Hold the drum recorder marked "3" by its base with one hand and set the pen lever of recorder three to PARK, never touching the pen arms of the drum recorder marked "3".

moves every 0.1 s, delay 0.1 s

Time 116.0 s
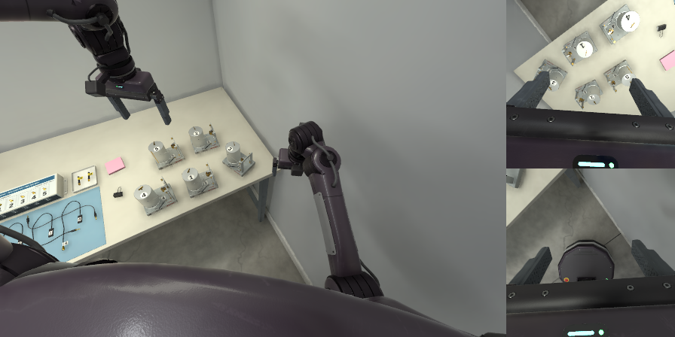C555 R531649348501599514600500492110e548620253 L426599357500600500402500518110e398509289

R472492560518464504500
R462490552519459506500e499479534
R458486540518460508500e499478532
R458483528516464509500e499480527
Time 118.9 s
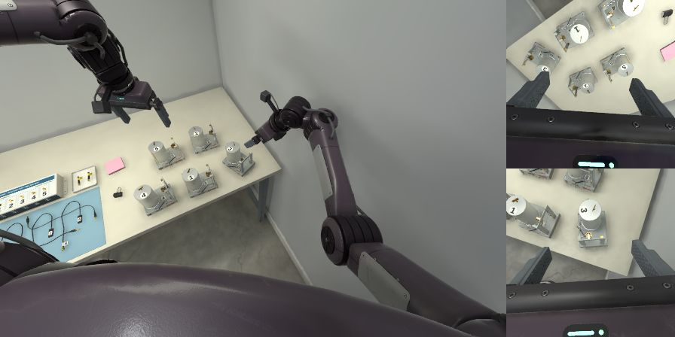C555 R502639380455581537564500577110e546604278 L422606362501599516401499511110e390515285

L498513511515491496500e480525490
L500510512517489494500
L502508512518487493500
L503505511519485492500
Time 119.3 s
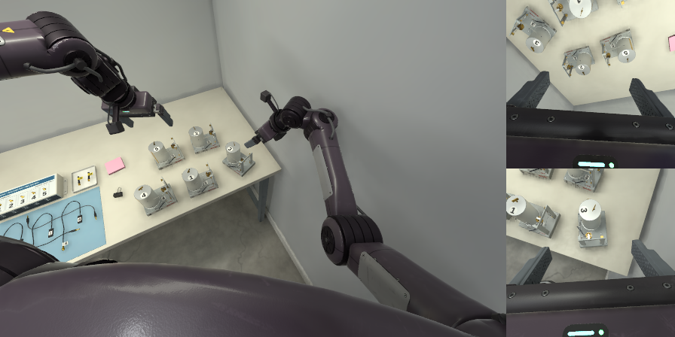C555 R502639380455581537564500577110e546604278 L421612367503593538400505497110e381525279

L504500510521483490500
L503495507521480488500
L501491504521478486500
L498487501521475484500
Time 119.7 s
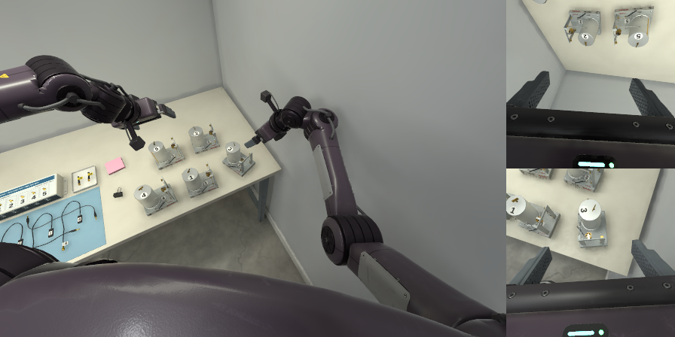C555 R502639380455581537564500577110e546604278 L422613372502577564406523476110e374539271

L492484497521472483500
L486484494519470483500
L481488491516470482500e501541479
L478493491513472482500e506546479
